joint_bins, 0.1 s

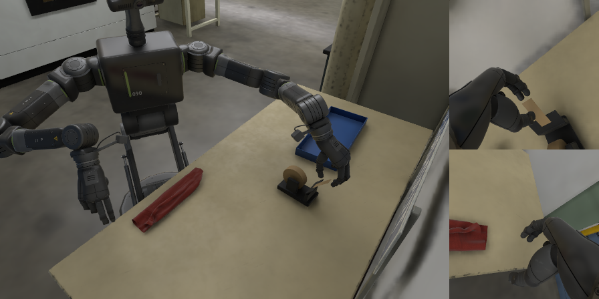R joints 75 52 -65 115 50 -82 58, 521 -212 893, 0 0 -100, 100 0 0, 68, tips 15 5 124, 24 88 126, 6 88 125, -10 40 66, -22 39 59. L joints 84 45 -59 62 48 -76 39, 676 431 931, 0 0 -100, -89 -45 0, 29, tips 15 -25 124, 23 -69 125, 6 -68 125, -10 -40 66, -21 -39 59. Torso joints 221. Base. Camera 1167 -101 1592, -71 28 -64, 36 93 0

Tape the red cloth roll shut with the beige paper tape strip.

128 128 128 128 128 128 128 180 128 128 128 128 128 128 128 128 128 128 128 128 128 128 128 127 128 128 128 128 129 128 55 128 128 128 128 129 128 128 129 128 128 128 128 128 128 128 128 128 128 128
